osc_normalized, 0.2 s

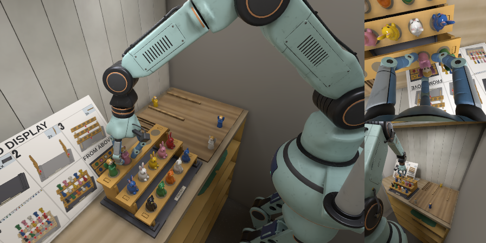R 498 344 160, 3 18 -98, 62 77 16, 34, tips 0 -25 147, 22 13 146, -22 13 147. Base. Camera 118 630 643, 40 -67 -62, -86 -51 0

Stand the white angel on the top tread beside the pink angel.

[-0.005, -0.028, 0.156, 0.000, 0.000, 0.000, 0.51, 0.000, 0.000, 0.000, 0.000, 0.000, 0.000, 0.000, 0.000, 0.000, 0.000, 0.000, 0.000]
